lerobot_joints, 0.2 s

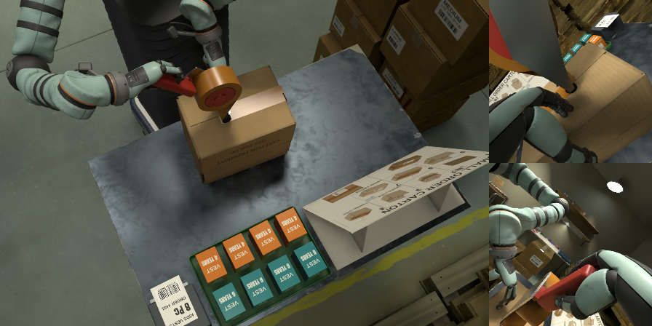R joints 34 49 2 101 -98 100 110, 430 -216 1215, 4 52 -85, 18 84 52, 16, tips 13 25 104, 19 54 105, 4 54 104. L joints 101 16 -105 111 74 -88 150, 368 -65 1004, 2 0 -100, -100 10 -2, 64, tips 13 -1 105, 18 -78 105, 4 -77 105. Torso joints 366. Base. Camera 947 -412 2092, -29 23 -93, 58 82 2
{"right_j1.pos": 34.4, "right_j2.pos": 49.1, "right_j3.pos": 1.9, "right_j4.pos": 101.1, "right_j5.pos": -98.0, "right_j6.pos": 99.8, "right_j7.pos": 110.1, "right_grip.pos": 20, "right_thumb_x.pos": 13.1, "right_thumb_y.pos": 25.4, "right_thumb_z.pos": 103.6, "right_index_x.pos": 18.9, "right_index_y.pos": 53.6, "right_index_z.pos": 105.0, "right_middle_x.pos": 3.6, "right_middle_y.pos": 54.1, "right_middle_z.pos": 104.2, "left_j1.pos": 100.8, "left_j2.pos": 16.4, "left_j3.pos": -105.2, "left_j4.pos": 110.7, "left_j5.pos": 74.3, "left_j6.pos": -87.8, "left_j7.pos": 150.1, "left_grip.pos": 79, "left_thumb_x.pos": 12.6, "left_thumb_y.pos": -1.3, "left_thumb_z.pos": 104.7, "left_index_x.pos": 17.8, "left_index_y.pos": -77.6, "left_index_z.pos": 105.4, "left_middle_x.pos": 3.5, "left_middle_y.pos": -77.2, "left_middle_z.pos": 104.5, "t1.pos": 365.8, "forward.pos": 0.0, "left.pos": 0.0, "turn_left.pos": 0.0}

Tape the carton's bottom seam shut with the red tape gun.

{"right_j1.pos": 31.5, "right_j2.pos": 52.0, "right_j3.pos": 4.1, "right_j4.pos": 98.6, "right_j5.pos": -95.0, "right_j6.pos": 102.6, "right_j7.pos": 104.4, "right_grip.pos": 2, "right_thumb_x.pos": 17.3, "right_thumb_y.pos": 56.0, "right_thumb_z.pos": 89.0, "right_index_x.pos": 16.4, "right_index_y.pos": 28.7, "right_index_z.pos": 92.8, "right_middle_x.pos": 3.6, "right_middle_y.pos": 41.3, "right_middle_z.pos": 99.1, "left_j1.pos": 99.9, "left_j2.pos": 16.4, "left_j3.pos": -105.2, "left_j4.pos": 109.9, "left_j5.pos": 74.3, "left_j6.pos": -86.5, "left_j7.pos": 148.6, "left_grip.pos": 79, "left_thumb_x.pos": 12.8, "left_thumb_y.pos": -1.5, "left_thumb_z.pos": 104.7, "left_index_x.pos": 18.0, "left_index_y.pos": -77.5, "left_index_z.pos": 105.7, "left_middle_x.pos": 3.6, "left_middle_y.pos": -78.0, "left_middle_z.pos": 106.9, "t1.pos": 365.5, "forward.pos": 0.0, "left.pos": 0.0, "turn_left.pos": 0.0}
